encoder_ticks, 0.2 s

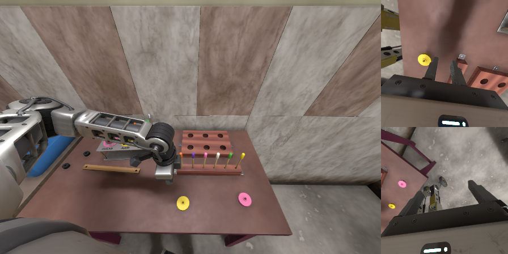R joints 106 101 -94 129 -85 101 -131, 270 -400 1053, 0 0 -100, -34 -94 0, 110. L joints 72 49 -96 129 -112 82 8, 308 157 895, 0 0 -100, 96 29 0, 31. Torso joints 463. Base. Camera 120 23 1342, 70 21 -68, 28 -96 0
3248,3202,983,3520,1082,3194,552,110,2866,2610,954,3512,778,2983,2142,31,463,0,0,2048

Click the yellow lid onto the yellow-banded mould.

3248,3203,983,3521,1082,3194,552,110,2821,2522,927,3519,711,2993,2224,31,463,0,0,2048
